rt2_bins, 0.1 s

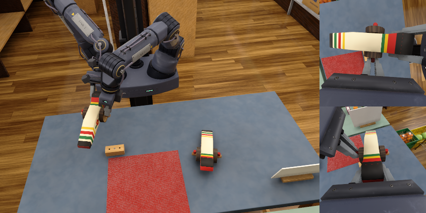R 461 -155 1007, 68 -18 -71, -25 -97 0, 48. L 532 -116 1012, -5 -24 -97, -97 26 -1, 11. Base. Camera 1282 38 1717, -73 5 -69, 11 99 -5

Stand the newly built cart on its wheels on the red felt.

0 128 128 128 128 128 128 167 128 128 128 128 128 128 200 128 128 128
